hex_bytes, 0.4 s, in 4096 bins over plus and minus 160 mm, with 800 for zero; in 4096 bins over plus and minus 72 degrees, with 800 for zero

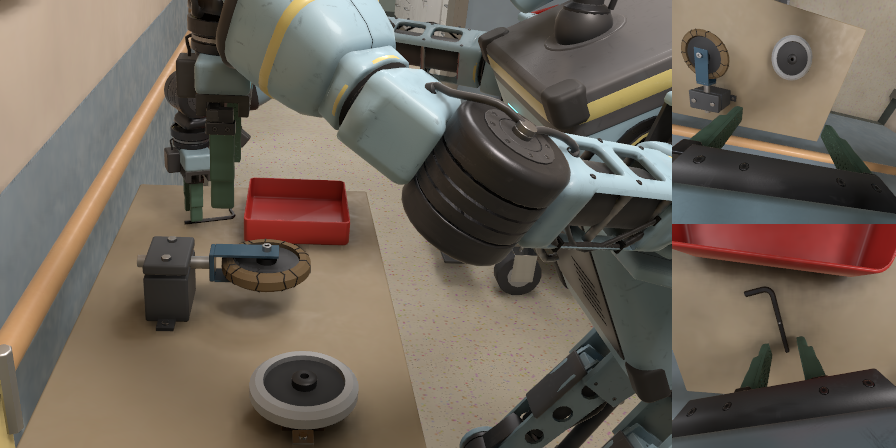R -219 553 1199, 0 100 0, 38 1 -93, 36. L -92 276 692, 0 100 0, 6 0 -100, 110. Base. Camera 580, 2 43 90, 100 -6 0

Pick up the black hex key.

8088038A5800800800AC3800800800800800800000800800800
